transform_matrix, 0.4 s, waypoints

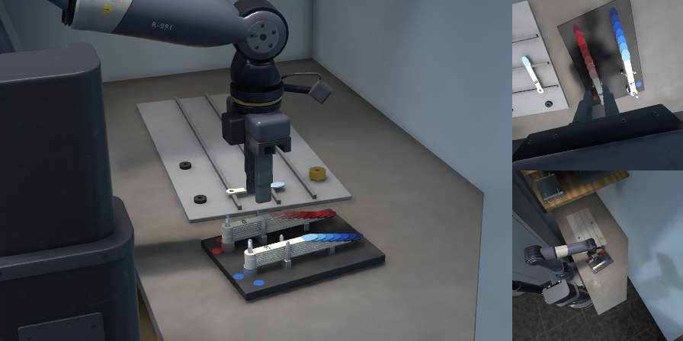R 31 -291 877, -1 0 -100, -100 -8 1, 21. Base. Camera -954 25 1402, 86 -27 -43, -31 -95 -1
matrix: 0.082 -0.997 -0.009 0.031 -0.997 -0.082 -0.002 -0.291 0.001 0.009 -1.000 0.877; gripper: 0.021
base: 0.000 0.000 0.000

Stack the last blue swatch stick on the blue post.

matrix: -0.023 -1.000 -0.001 0.182 -1.000 0.023 0.000 -0.320 0.000 0.001 -1.000 0.839
